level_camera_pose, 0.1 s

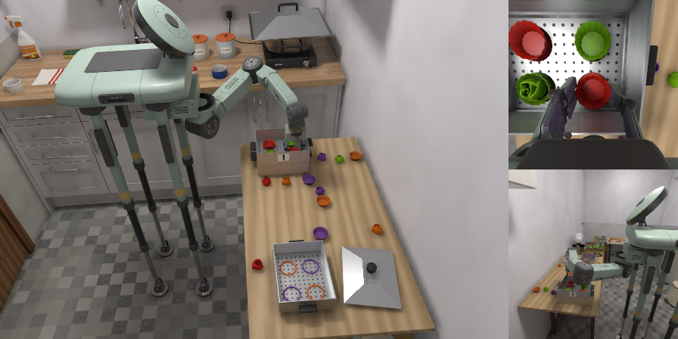R 130 1090 1359, -1 97 25, 100 0 5, 56. Base. Camera 1311, -3 66 75, 100 4 0
R532772590499597525600500505056 B500500500

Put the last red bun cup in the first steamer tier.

R532775590499597525600500505054
